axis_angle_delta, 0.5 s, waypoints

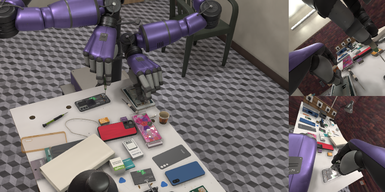R 628 -312 140, 6 -5 -100, 78 -62 7, 0, tips 27 69 217, 41 92 219, 11 92 219, -18 75 98, -39 73 89. L 764 -168 59, 62 -5 -78, -78 7 -62, 12, tips 29 -54 196, 30 -110 198, 11 -76 130, -17 -70 116, -37 -69 104. Camera 1810 -852 1126, -65 42 -64, 48 87 8

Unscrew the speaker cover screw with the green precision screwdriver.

right position: -0.1 0.3 -1.2; rotation: 0.06 0.08 1.00 6.9; thumb: 0.0 0.6 -0.2; index: -0.1 -0.5 -0.1; middle: 0.0 -0.4 -0.2; ring: 0.0 0.1 0.0; little: 0.1 0.0 0.0
left position: 0.0 -0.1 0.0; rotation: -0.72 0.27 -0.64 0.3; gripper: 1.2; thumb: 0.0 0.0 0.0; index: 0.0 0.0 0.0; middle: 0.0 0.0 0.0; ring: 0.0 0.0 0.0; little: 0.0 0.0 -0.1
